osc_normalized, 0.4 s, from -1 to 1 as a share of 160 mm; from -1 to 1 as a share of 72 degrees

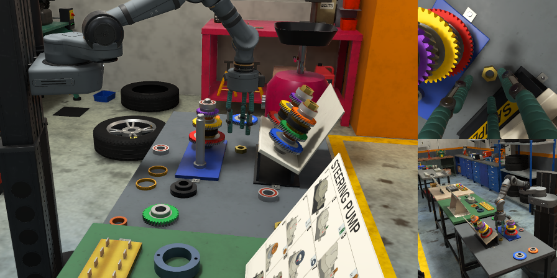R 600 -52 46, -1 0 -100, 45 89 -1, 54. Base. Camera 216 -1430 583, 18 91 -38, 98 -19 2

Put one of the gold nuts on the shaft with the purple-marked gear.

[0.035, -0.008, -0.169, 0.000, 0.000, 0.000, 0.16, 0.000, 0.000, 0.000]
